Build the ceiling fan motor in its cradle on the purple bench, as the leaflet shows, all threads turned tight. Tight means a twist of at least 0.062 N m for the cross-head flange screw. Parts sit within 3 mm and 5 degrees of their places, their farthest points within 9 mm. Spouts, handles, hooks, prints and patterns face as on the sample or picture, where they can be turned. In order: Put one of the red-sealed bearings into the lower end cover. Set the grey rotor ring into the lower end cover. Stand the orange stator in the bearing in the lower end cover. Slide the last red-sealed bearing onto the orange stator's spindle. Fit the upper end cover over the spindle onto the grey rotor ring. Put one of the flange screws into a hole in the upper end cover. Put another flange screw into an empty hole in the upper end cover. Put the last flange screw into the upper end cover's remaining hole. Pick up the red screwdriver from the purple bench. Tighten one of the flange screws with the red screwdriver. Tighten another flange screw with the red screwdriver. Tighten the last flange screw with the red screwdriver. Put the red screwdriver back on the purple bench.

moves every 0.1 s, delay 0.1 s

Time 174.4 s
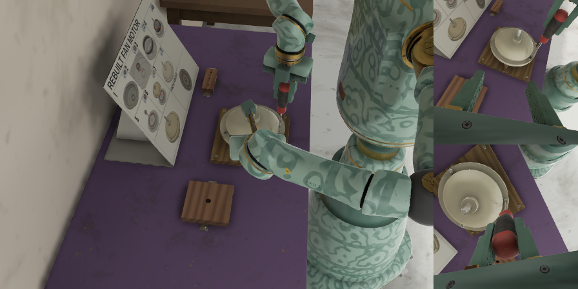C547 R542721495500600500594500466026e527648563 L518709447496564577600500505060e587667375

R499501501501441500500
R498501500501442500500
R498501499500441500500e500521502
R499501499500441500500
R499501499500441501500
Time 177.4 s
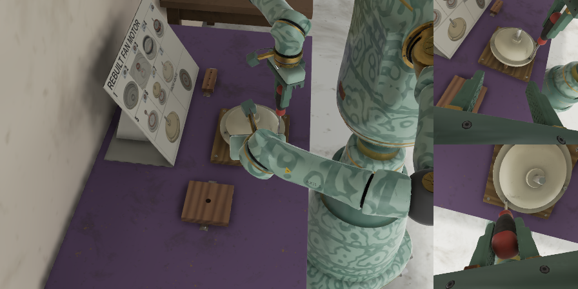C547 R541723494500600500474500597026e528673565 L518709447496564577600501505060e587667375

R501503502500561499500e497480501
R501503502500561499500
R502503502500561499500
R502503502500561500500e499480498
R502503501500560500500
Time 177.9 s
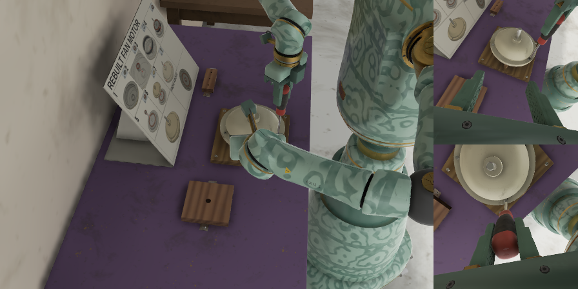C547 R541723495500600500568500573026e527661565 L518709447496564577600500505060e587667375

R502503501500560499500
R502503500500561500500
R503503500500561500500e501480495
R502503499500561500500
R502503499499560500500
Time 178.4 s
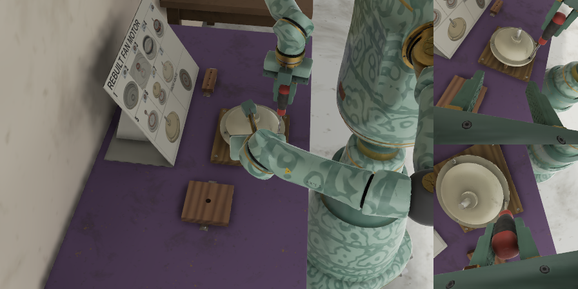C547 R542723495500600500595500470026e527651563 L518709447496564577600501505060e587668375

R502503499499561500500
R501503499500560500500
R500503498500560500500
R500503498500560500500e506480491
R500503499499561500500
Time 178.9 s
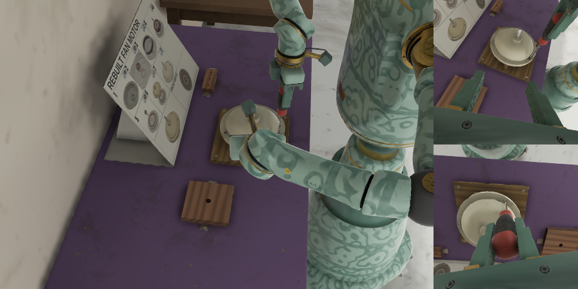C547 R543723494500600500504500400026e530638558 L518709447496564577600501505060e587668375

R500503499499561500500
R499503499500556500500
R499503499500535500500
R500503500500513500500
hold
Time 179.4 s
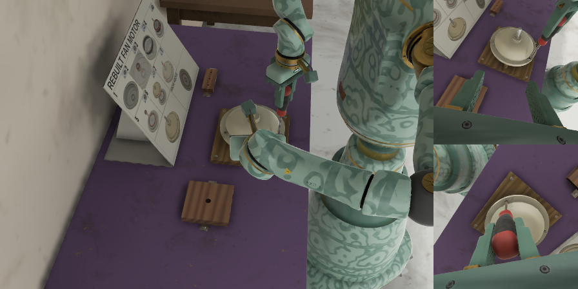C547 R542723493500600500426500432026e534629553 L518709447496564577600500505060e587667375

hold
R500499500500499500500
R501495500500494500500
R501495501500474500500
R501499502500453500500
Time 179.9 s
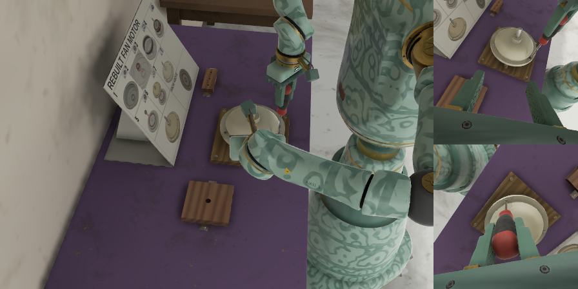C547 R543721493500600500432500426026e534628554 L518709447496564577600500505060e587667375

R501501502500443500500
R501501502501441500500
R501501502501441500500
R500501502500441500500e493525511
R499501502500441500500
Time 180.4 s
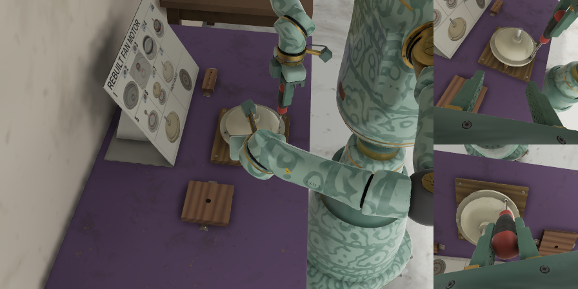C547 R543721494500600500532500405026e529638559 L518709447496564577600501505060e587667375

R499501502500441500500
R499501502500441500500
R500501501500441501500
R499501501500441501500e498521505
R499501500501441500500
